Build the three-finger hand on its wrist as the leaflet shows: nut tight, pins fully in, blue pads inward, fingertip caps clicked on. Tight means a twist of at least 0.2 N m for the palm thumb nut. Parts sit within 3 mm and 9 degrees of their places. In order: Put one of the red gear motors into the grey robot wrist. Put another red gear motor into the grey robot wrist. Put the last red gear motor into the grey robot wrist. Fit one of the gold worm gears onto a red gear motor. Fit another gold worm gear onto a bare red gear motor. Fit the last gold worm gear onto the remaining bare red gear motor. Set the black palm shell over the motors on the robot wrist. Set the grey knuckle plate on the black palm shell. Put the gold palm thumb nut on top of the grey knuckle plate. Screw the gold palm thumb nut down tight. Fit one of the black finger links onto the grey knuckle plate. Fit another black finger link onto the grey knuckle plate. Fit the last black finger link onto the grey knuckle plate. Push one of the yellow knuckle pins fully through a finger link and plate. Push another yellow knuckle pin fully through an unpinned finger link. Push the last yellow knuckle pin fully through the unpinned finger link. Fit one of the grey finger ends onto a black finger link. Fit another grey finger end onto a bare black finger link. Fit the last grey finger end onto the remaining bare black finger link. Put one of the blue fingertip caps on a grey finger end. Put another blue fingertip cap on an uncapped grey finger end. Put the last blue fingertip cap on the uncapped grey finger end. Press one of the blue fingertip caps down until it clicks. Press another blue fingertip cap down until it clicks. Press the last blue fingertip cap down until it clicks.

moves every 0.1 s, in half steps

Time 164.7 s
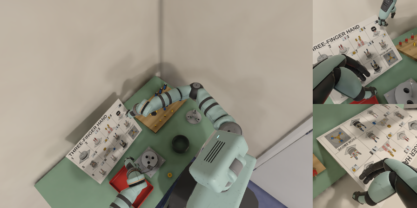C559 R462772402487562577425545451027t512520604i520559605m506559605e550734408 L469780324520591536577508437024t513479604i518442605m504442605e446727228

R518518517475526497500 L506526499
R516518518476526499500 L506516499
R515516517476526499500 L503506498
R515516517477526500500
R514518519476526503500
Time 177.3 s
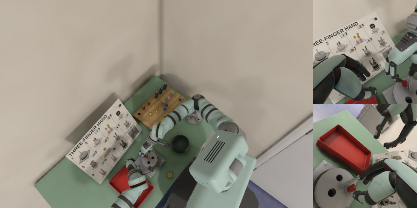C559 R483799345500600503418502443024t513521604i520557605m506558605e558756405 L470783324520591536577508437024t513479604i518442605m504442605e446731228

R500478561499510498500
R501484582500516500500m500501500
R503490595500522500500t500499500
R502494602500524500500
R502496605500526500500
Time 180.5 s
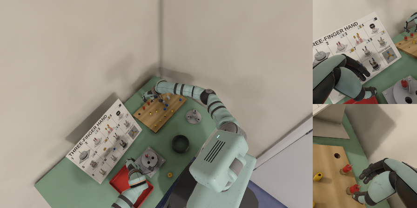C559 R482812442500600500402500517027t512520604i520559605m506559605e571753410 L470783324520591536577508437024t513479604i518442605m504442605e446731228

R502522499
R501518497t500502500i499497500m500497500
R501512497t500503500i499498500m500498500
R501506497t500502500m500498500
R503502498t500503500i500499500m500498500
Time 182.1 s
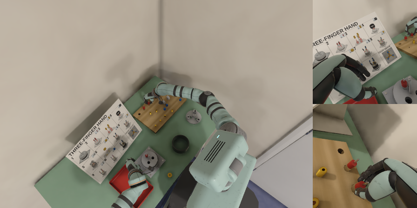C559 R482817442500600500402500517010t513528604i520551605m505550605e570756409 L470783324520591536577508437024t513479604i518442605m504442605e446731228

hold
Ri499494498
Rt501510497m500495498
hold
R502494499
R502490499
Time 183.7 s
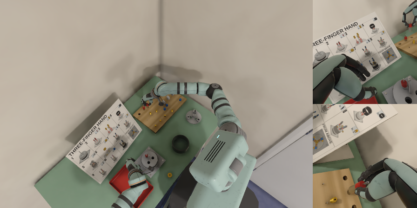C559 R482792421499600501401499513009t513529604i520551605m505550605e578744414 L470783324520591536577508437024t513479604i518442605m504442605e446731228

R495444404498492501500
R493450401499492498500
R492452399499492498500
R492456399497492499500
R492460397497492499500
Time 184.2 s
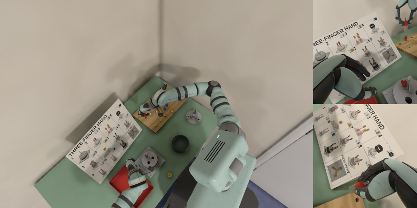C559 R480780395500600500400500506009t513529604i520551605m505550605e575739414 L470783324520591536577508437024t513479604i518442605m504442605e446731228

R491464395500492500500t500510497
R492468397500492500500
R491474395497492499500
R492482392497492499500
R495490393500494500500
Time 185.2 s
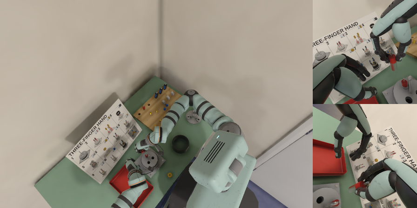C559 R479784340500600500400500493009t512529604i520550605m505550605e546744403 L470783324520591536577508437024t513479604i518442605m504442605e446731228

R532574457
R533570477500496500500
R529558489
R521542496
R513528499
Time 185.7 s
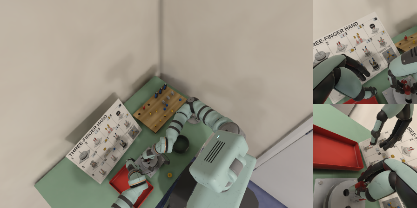C559 R486800335500600500400500491009t512529604i520550605m505550605e549757400 L470783324520591536577508437024t513479604i518442605m504442605e446731228

R504516500
R502508499
R502504499
hold
hold
hold
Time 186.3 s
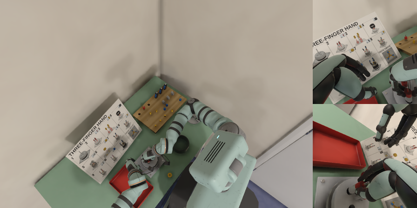C559 R486803335500600500400500491009t512529604i520550605m505550605e550759400 L470783324520591536577508437024t513479604i518442605m504442605e446731228

R501500502497500499500
R502502503
R501502502497500499500
R501504502
R503504501
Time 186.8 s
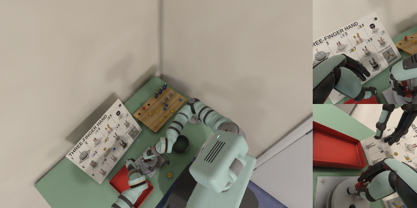C559 R486804335500600498400500491009t512529604i520550605m505550605e551760400 L470783324520591536577508437024t513479604i518442605m504442605e446731228

R503502498
R503502498
R502502499
hold
R502498499
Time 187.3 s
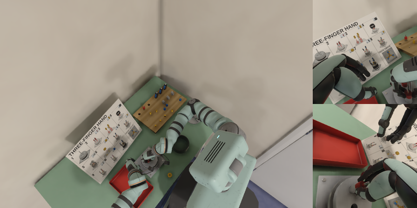C559 R486805335500600498400500491009t512529604i520550605m505550605e552761400 L470783324520591536577508437024t513479604i518442605m504442605e446731228

hold
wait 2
R503502501
R503506501
R502508499
R502508499
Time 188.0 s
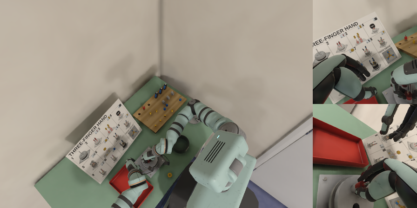C559 R486807335500600498400500491009t512529604i520550605m505550605e552762399 L470783324520591536577508437024t513479604i518442605m504442605e446731228

R502506499
R502502499
R502500499
R502500499t501507498i499495498m500497499
Rt500503500i500498500m500499500
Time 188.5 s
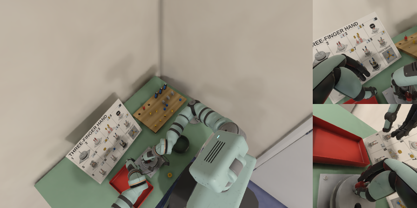C559 R486809335500600498400500491009t512528604i520550605m505550605e553763399 L470783324520591536577508437024t513479604i518442605m504442605e446731228

Rt500499500i500501500m500501500
Rt500499500i500502500m500501500
Rt500498500i500502500m500502500
Rt500498500i500503500m500503500
Rt500495500i500505500m500506500
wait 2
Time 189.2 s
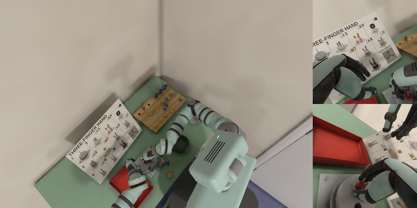C559 R486809335500600498400500491021t512523605i520556605m505556605e553763399 L470783324520591536577508437024t513479604i518442605m504442605e446731228

hold
Rt501499500
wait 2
R503486501
R503474501
R502462499
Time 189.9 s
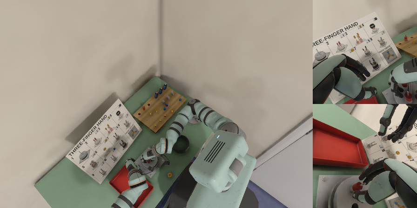C559 R486805335500600498400500491023t513521605i520557605m505557605e552761400 L470783324520591536577508437024t513479604i518442605m504442605e446731228

R502450499
R501446502
R501444509498502501500t500498500i500502500m500502500
R498438527497508499500
R496432547497510499500
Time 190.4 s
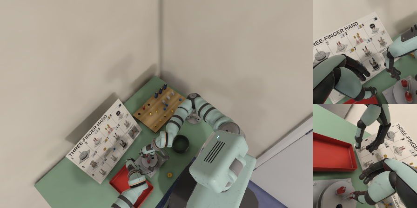C559 R485789340500600497400500495027t513520605i520559605m505559605e550752403 L470783324520591536577508437024t513479604i518442605m504442605e446731228

R493442572496512500500
R490458591494514499500
R491474602494516499500
R492488604494518501500
R490500605494518501500
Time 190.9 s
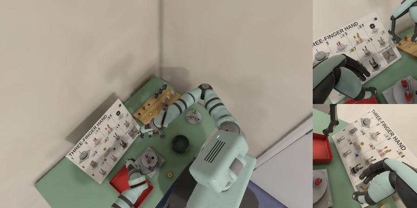C559 R482782366499600491400500509027t513519605i520559605m505559605e564742412 L470783324520591536577508437024t513479604i518442605m504442605e446731228

R489508603496516500500
R491514602496516500500
R491516602495518503500
R491522602495518503500
R491526602497518502500
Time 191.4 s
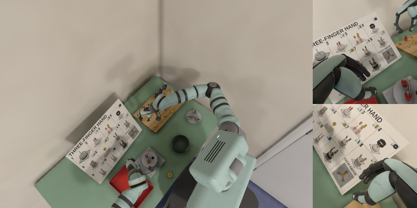C559 R479787395496599485403500525027t513519605i520559605m505559605e575741414 L470783324520591536577508437024t513479604i518442605m504442605e446731228

R490528601497518502500
R490532598497518502500
R491536595497516502500
R492538592497514502500
R491538584497512502500
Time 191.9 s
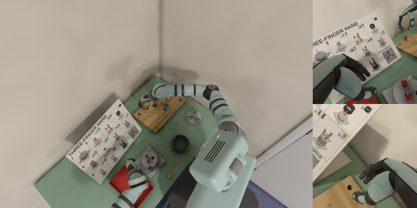C559 R476797422493598481408501539027t513519605i520559605m505559605e574745413 L470783324520591536577508437024t513479604i518442605m504442605e446731228

R491538569499510503500
R495536548501506502500
R497532530
R498524513
R500516500
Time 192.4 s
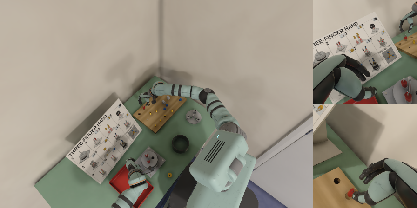C559 R475807433491598481409500542027t513519605i520559605m505559605e569751410 L470783324520591536577508437024t513479604i518442605m504442605e446731228

R501508494
R502502496
R501500497
hold
R501496497
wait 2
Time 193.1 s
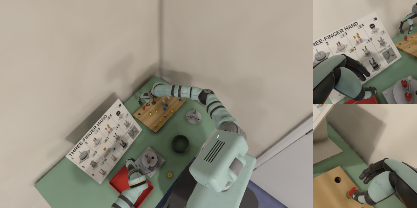C559 R475808433491598481409500542027t513519605i520559605m505559605e569752410 L470783324520591536577508437024t513479604i518442605m504442605e446731228

R501504497
R501514497
R502520496
R502522496
R501520497
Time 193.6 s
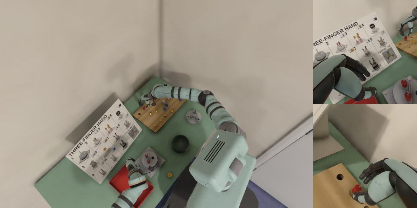C559 R475813432491598481409500542027t513519605i520559605m505559605e568754409 L470783324520591536577508437024t513479604i518442605m504442605e446731228

R502518499t500503500i500497500m500497500
R501512497t500505499i500498499m500498499
R501506497t500502500i500498500m500498500
R502502499
R503500498
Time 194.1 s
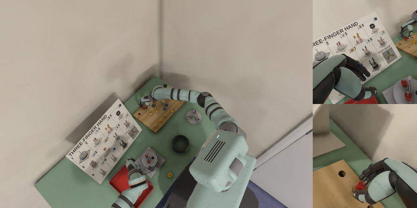C559 R474817432491598481409500542022t513522604i520557605m505557605e567756408 L470783324520591536577508437024t513479604i518442605m504442605e446731228

hold
hold
Rt500503500i500497500m500497500
Rt500505500i500495500m500495500
Rt500505500i500495500m500495500
Rt500505500i500495500m500495500
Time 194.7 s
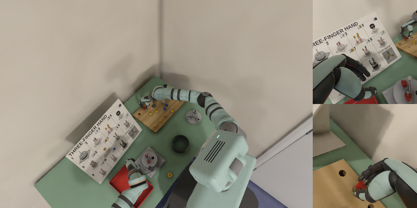C559 R475817432491598481409500542014t513526605i520553605m505553606e567757408 L470783324520591536577508437024t513479604i518442605m504442605e446731228

Rt500505500i500495500m500495500
Rt500500499i500494500m500499500
Rt500504498i499498499m500498498
Rt501509497i499498498m500497498
Rt501512497i499498498m500496498
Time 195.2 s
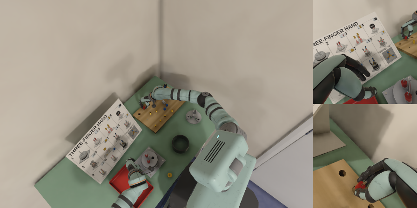C559 R475817432491598481409500542010t513527604i520550605m505550605e567757408 L470783324520591536577508437024t513479604i518442605m504442605e446731228

Rt501508498m500497499
Ri499496499
hold
Rm500496498
Rt501507498
R501490497t501508498
R501482497
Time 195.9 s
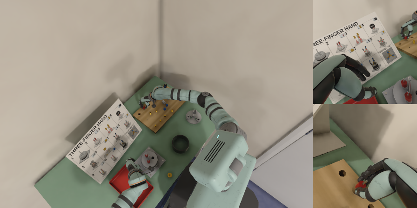C559 R474816432491598481409500542009t513528604i520550605m505550605e567756408 L470783324520591536577508437024t513479604i518442605m504442605e446731228

R502474499i499495498
R502468496
R504466481t501509497m500495498
R508466464500502500500
R512466443500504500500t501510497
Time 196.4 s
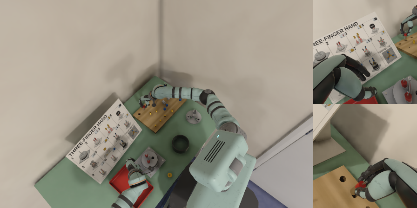C559 R475809429491598481410500543009t513528604i520550605m505550605e571752410 L470783324520591536577508437024t513479604i518442605m504442605e446731228

R515468425500506500500
R518472411500506500500
R520474403499508498500
R520476400497508499500
R520478400498508501500
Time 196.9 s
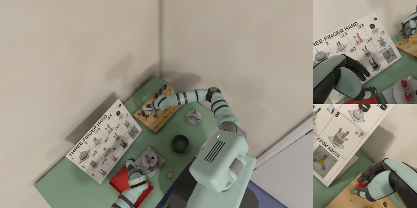C559 R480802405489598482413499549009t513529604i520550605m505550605e578750412 L470783324520591536577508437024t513479604i518442605m504442605e446731228

R519480398499508498500
R519482398499510498500
R520484400499510498500
R519486398499508498500
R519488398500508500500
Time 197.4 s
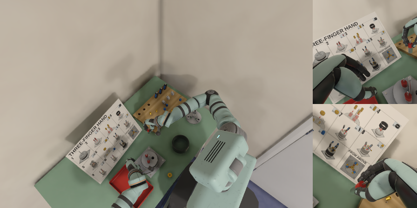C559 R485798378488598483418500557009t513529604i520550605m505550605e575755410 L470783324520591536577508437024t513479604i518442605m504442605e446731228

R519490398500508500500
R519492398499508498500
R520494400499508498500
R517500407500506500500
R516506419500504500500e450532458
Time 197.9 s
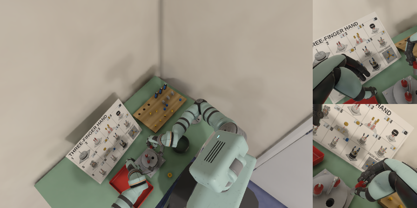C559 R490797351486598484423499563009t513529604i520550605m505550605e561766400 L470783324520591536577508437024t513479604i518442605m504442605e446731228

R512512443
R509518466
R507520484
R502516496
R503508501
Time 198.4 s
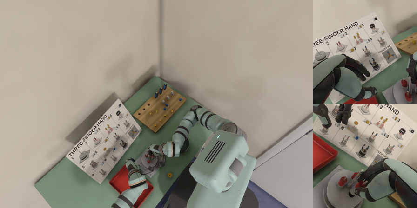C559 R492802342486598484423500564009t513529604i520550605m505550605e557771395 L470783324520591536577508437024t513479604i518442605m504442605e446731228

R503502501
hold
hold
hold
R502500499502500496500
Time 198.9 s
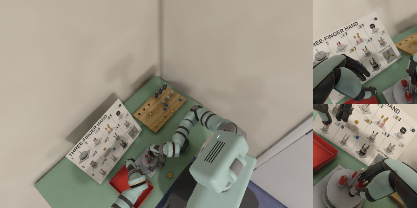C559 R492803342487598484423500564009t513529604i520550605m505550605e557772395 L470783324520591536577508437024t513479604i518442605m504442605e446731228

R499502498505500492500
R499502498
R502502499502500496500
R502504499
R502502499
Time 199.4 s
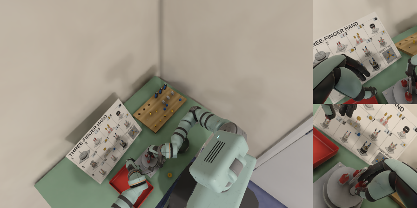C559 R491804342491599487423502564009t513529604i520550605m505550605e555772394 L470783324520591536577508437024t513479604i518442605m504442605e446731228

R503502501
hold
R502500499
hold
hold
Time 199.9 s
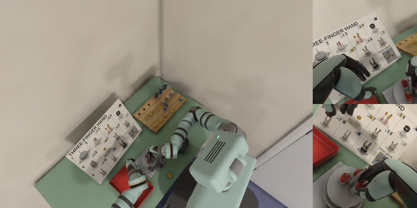C559 R491805342491599487423502564009t513529604i520550605m505550605e556772394 L470783324520591536577508437024t513479604i518442605m504442605e446731228

hold
hold
R502502499
R502506499
R503508501
R503508501
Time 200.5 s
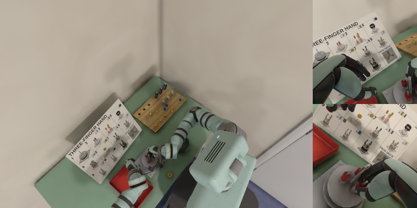C559 R491807342491599487423502564009t513529604i520550605m505550605e556773394 L470783324520591536577508437024t513479604i518442605m504442605e446731228

R502506499
R502504499
hold
Rt500507498i500496499m500496499
R502498499t500502500i500499500m500499500
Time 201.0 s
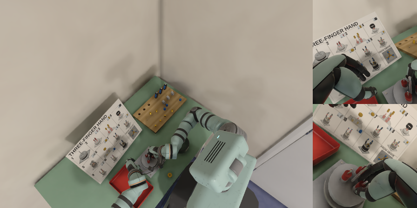C559 R491808342491599487423502564009t513528604i520550605m505551605e557773393 L470783324520591536577508437024t513479604i518442605m504442605e446731228

Rt500499500i500501500m500501500
Rt500499500i499501500
Rt500498500i500502500m500502500
Rt500498500i500503500m500503500
Rt500495500i500505500m500506500
hold
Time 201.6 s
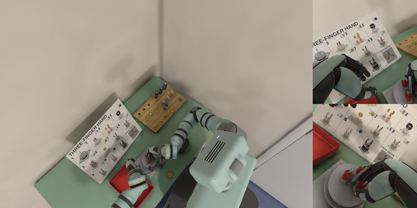C559 R491808342491599487423502564017t513525605i520554605m505555605e557773393 L470783324520591536577508437024t513479604i518442605m504442605e446731228

Ri500503500m500503500
hold
hold
hold
R502486499
R503474498
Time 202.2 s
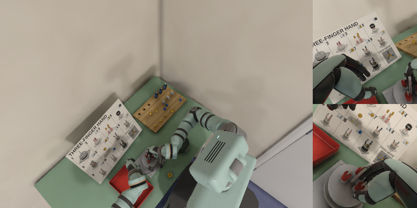C559 R491807342491599487423502564023t512522605i520557605m505558605e556773393 L470783324520591536577508437024t513479604i518442605m504442605e446731228

R503462498e487486506
R502454503
R500458519
R499470536502496499500
R496482559502490499500
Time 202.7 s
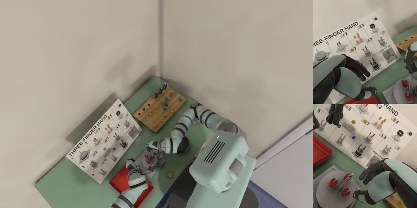C559 R491797348492599487422502562023t513522605i520557605m505558605e556768397 L470783324520591536577508437024t513479604i518442605m504442605e446731228

R496490578503486498500
R496496592505482497500
R495502598506480499500
R496506599506480499500
R494508600506478499500
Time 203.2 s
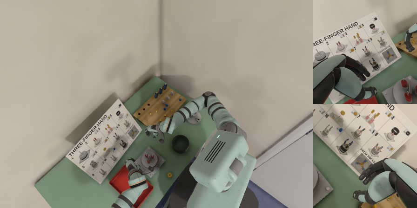C559 R489799374496600491412501547023t513522605i520557605m505558605e572757409 L470783324520591536577508437024t513479604i518442605m504442605e446731228

R493508599506476499500
R495512598506478499500
R495514598506478499500
R494516596507478500500
R494518596507478500500
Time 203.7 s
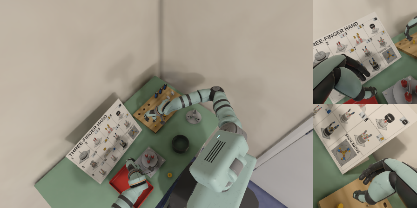C559 R487803402500600496404501527023t513522605i520557605m505558605e582749412 L470783324520591536577508437024t513479604i518442605m504442605e446731228

R496520592507480500500
R496522585507484500500
R498526572506486501500
R498526550
R500524531503498501500
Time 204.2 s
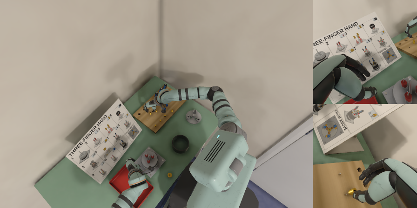C559 R486811422500600499401500515023t513522605i520557605m505558605e581749412 L470783324520591536577508437024t513479604i518442605m504442605e446731228

R500520512
R500514500
R501508497
R501502497
hold
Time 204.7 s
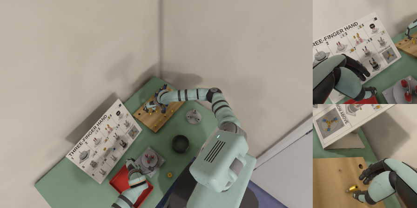C559 R486814423500600500401500515023t513522605i520557605m505558605e580751412 L470783324520591536577508437024t513479604i518442605m504442605e446731228

R501498497
hold
hold
hold
R502502499
R502508499
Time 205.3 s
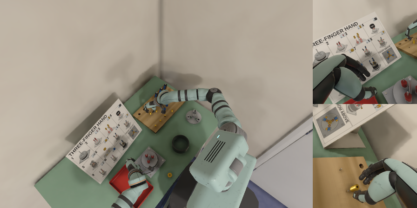C559 R486816423500600500401500515023t513522605i520557605m505558605e579752411 L470783324520591536577508437024t513479604i518442605m504442605e446731228

R501510497
R501510497t500502500i500497500m500497500
R503510498t500505499i500498500m500498499
R503508498t500502500m500498500
R501502497500498500500t500503500i500499500m500499500
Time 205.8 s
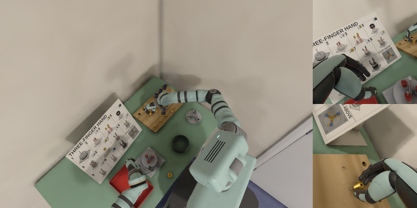C559 R486819423500600500401500515018t513525604i520555605m505555605e579753411 L470783324520591536577508437024t513479604i518442605m504442605e446731228

R501500497t501506498i499497499m500497499
Rt500499500i500499500m500499500
hold
Rt500499501i500499501m500499501
Rt500503500i500496500m500496500
Rt500504500i500495500m500495500
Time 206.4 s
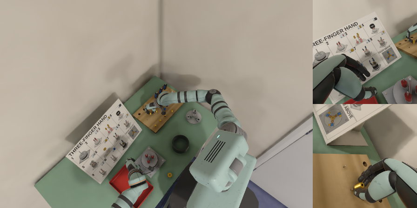C559 R486819423500600500401500514012t513527604i520552605m505552605e579754411 L470783324520591536577508437024t513479604i518442605m504442605e446731228

Rt500504500i500494500m500495500
Rt500503500i500495500m500495500
Rt500504500i500494500m500495500
Rt499500500i500498500m500499500
Rt500504499i499498499m500498499
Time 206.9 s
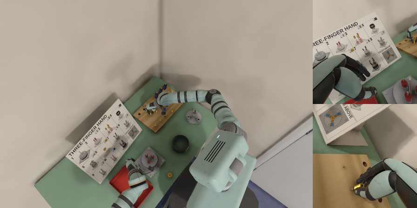C559 R486819423500600500401500514006t513528605i520546606m505547606e579754411 L470783324520591536577508437024t513479604i518442605m504442605e446731228

Rt501507497i499497498m500498498
hold
Rt501508498i499496499m500496499
Rm500496499
Ri499495499
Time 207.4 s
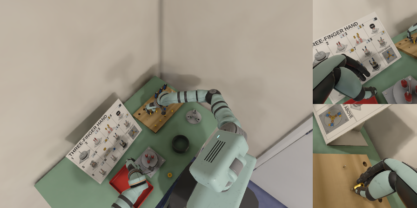C559 R486819423500600500401500514004t513530604i520547606m506547606e579754411 L470783324520591536577508437024t513479604i518442605m504442605e446731228

hold
R502492499
R502488499
R501484497
R501478494
